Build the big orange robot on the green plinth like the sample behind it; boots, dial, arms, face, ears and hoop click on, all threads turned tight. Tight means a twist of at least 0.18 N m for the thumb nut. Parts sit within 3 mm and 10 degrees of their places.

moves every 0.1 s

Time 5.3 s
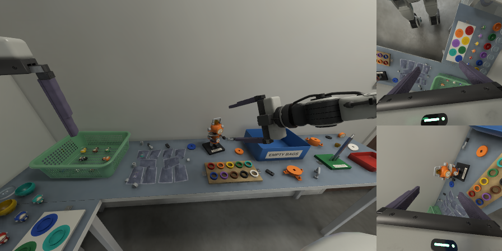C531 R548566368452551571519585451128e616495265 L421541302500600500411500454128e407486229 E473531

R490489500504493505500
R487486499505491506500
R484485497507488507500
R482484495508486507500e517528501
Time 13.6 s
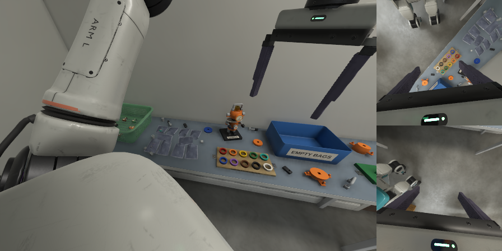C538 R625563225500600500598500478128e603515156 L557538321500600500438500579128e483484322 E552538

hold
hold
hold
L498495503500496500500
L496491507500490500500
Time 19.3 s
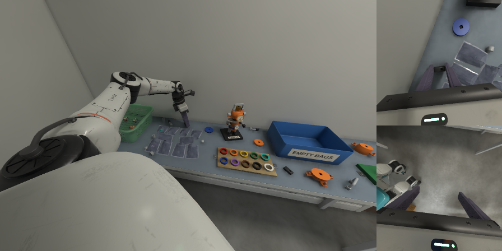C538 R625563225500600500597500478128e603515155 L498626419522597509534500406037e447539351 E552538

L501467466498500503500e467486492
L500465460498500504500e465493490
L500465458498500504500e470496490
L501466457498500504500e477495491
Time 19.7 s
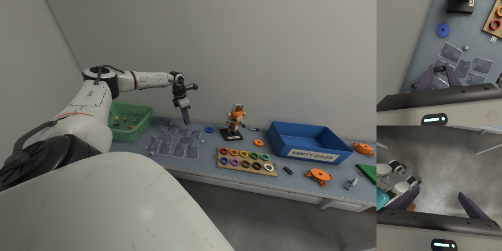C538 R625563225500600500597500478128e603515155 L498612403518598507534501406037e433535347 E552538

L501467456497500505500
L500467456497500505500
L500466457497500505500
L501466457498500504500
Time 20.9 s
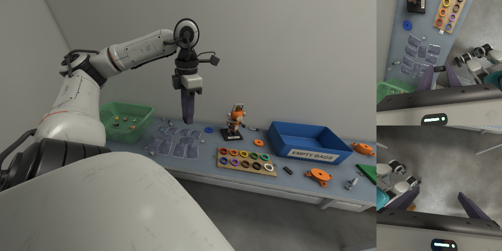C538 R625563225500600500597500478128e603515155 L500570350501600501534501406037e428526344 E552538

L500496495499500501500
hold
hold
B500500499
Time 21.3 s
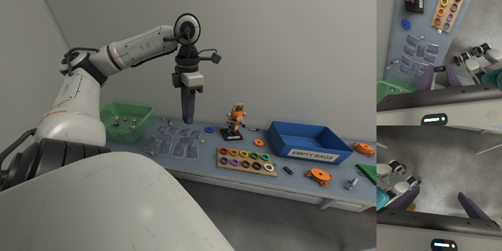C538 R625563225500600500597500478128e603515155 L500569349500600500534500406037e428525344 E552538

B500500491
B500500476
L501500500 B500500460
R501500498 L502500499 B500500446
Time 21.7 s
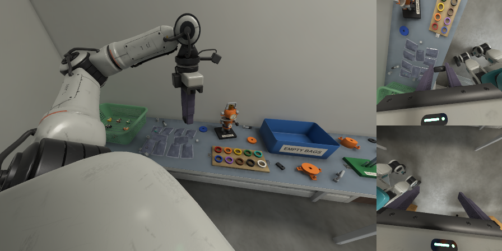C538 R625563225500600500597500478128e603515155 L500569349500600500534500406037e429525344 E552538

B500500437
R500500499 B500500433
B500500434
B500500439
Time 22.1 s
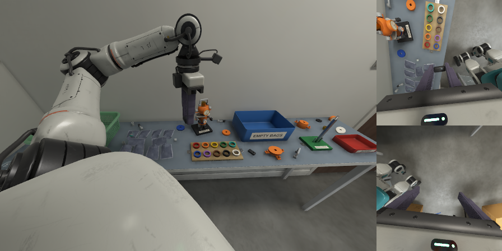C538 R625563224500600500597500478128e603515155 L500569349499600500534500406037e429525344 E552538

B500500450
B500500464
R499500501 B500500480
L499500501 B502500494
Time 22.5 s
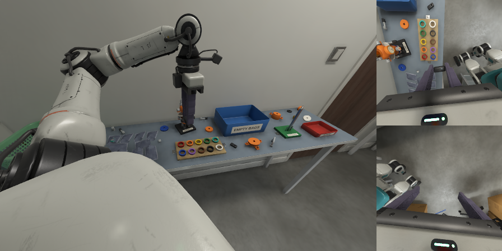C538 R625563224500600501597501478128e603515155 L500569349499600500534500406037e429525344 E552538

R500500502 L498500501500500499500 B507500501
B516500502
B525500501
B533500500
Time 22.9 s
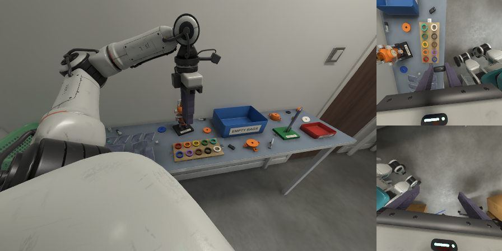C538 R625563225500600501597500478128e603515155 L500569349501600500534500406037e428526344 E552538

B539500500
B546500500
B552500501
B558500501
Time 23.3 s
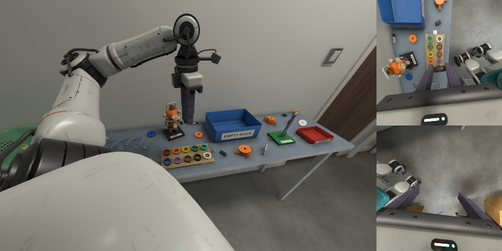C538 R625563225500600500597500478128e603515155 L500569349500600500534500406037e428525344 E552538

B562500501
B566500501
B568500501
B569500501
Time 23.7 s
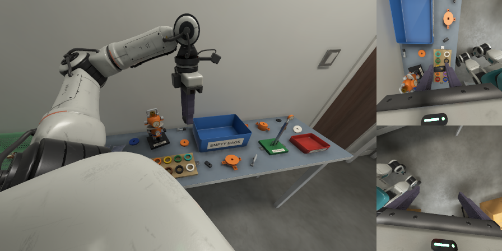C538 R625563225500600500597500478128e603515155 L500569349500600500534500406037e428525344 E552538

B570500501
B570500501
B569500500
B566500500
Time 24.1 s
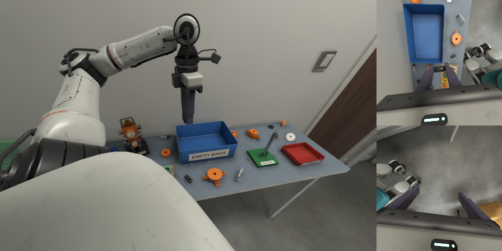C538 R625563225500600500597500478128e603515155 L500569349500600500534500406037e428525343 E552538

B562500501
B558500501
B553500501
B547500501
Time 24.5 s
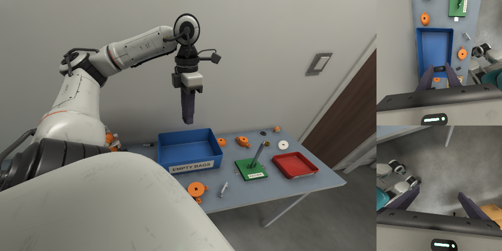C538 R625563225500600500597501478128e603515155 L500569349500600500534500406037e428525343 E552538

B540500501
B533500500
B526500500
B518500500
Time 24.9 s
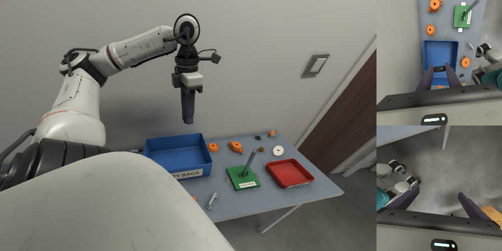C538 R625563225499600500597501478128e603515155 L499569349500600500534500406037e428525343 E552538

B509500500
B502500504
B499500514
B499500522
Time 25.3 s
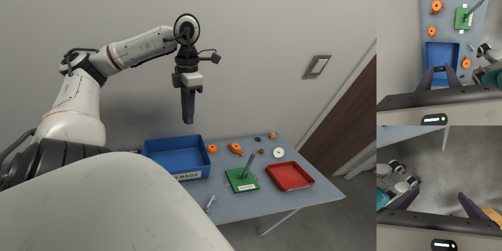C538 R625563225500600500597501478128e603515156 L500569349500600500534500406037e428525344 E552538

B500500520
hold
hold
hold
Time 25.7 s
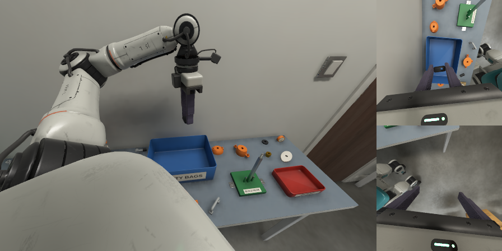C538 R625563225500600500597500478128e603515155 L500569349500600500534500406037e428525344 E552538

hold
hold
hold
hold
L502491499500502500500
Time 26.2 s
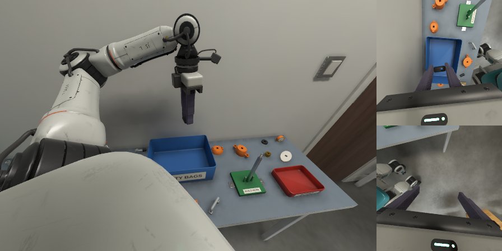C538 R625563225500600500597500478128e603515155 L500569349500600500534500406037e428525344 E552538

L505484498500507500500
L512487495501516499500
L518495492500524498500
L523500491500530498500
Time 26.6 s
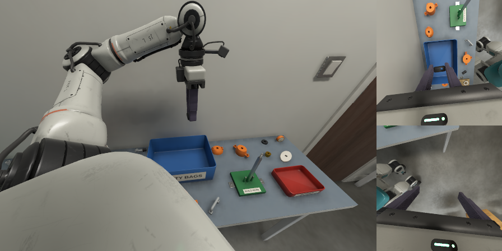C538 R625563225500600500597500478128e603515155 L504565347502600500512500401037e432522345 E552538

L525502490500532497500
L525502489500532497500e515491502
L524501489499532497500
L524501490499533498500
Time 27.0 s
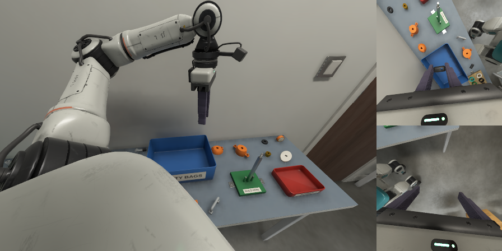C538 R625563225500600500597500478128e603515155 L515565342505600498464500407037e439518346 E552538

L524502490499533498500
L524502489498533498500
L524501488498532498500
L524502489498532498500e523493501
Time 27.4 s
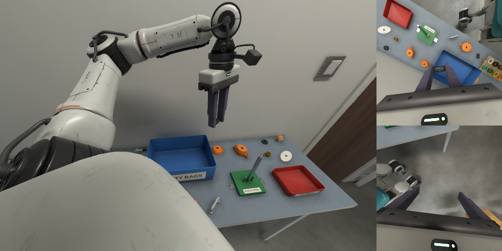C538 R625563225500600500597500478128e603515155 L526566338505600493424500435037e449516347 E552538

L523502489498533498500
L523502489498533498500
L523501489498532499500
L523501489498532500500
